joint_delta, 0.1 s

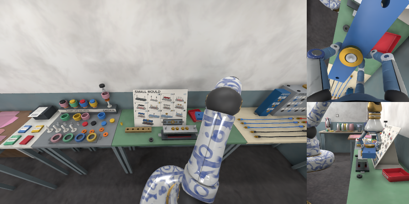R joints 26 33 -21 78 12 72 -36, 463 -331 169, -1 2 -100, 98 -20 -1, 45, tips 0 -49 146, 12 18 142, -11 18 141. Torso joints 468. Base. Camera 25 141 702, 76 -9 -65, -11 -99 0

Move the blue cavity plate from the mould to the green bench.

R529555505488514456482485t500540487i482478484m518478484 B500500500
